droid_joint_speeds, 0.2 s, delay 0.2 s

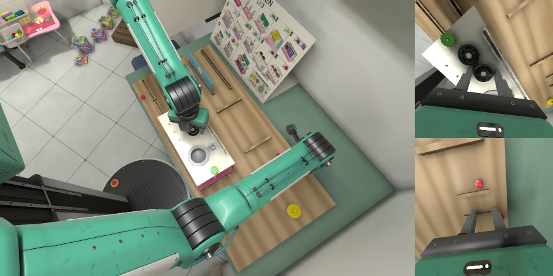R joints 27 12 -6 52 14 -78 92, 626 -351 854, 0 0 -100, 100 -7 0, 35. L joints 64 6 -113 90 61 -67 -45, 416 -64 950, 0 0 -100, 64 -76 0, 52. Torso joints 940. Base. Camera 320 -348 1620, 16 32 -93, 81 -58 -6

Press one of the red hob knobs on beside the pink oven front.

[0.01, -0.16, -0.17, 0.06, -0.07, -0.03, 0.38, 0.69, 0.18, 0.19, 0.05, 0.41, 0.05, -0.15, 0.08, 0.55, 0.000, 0.000, 0.000, 0.00]
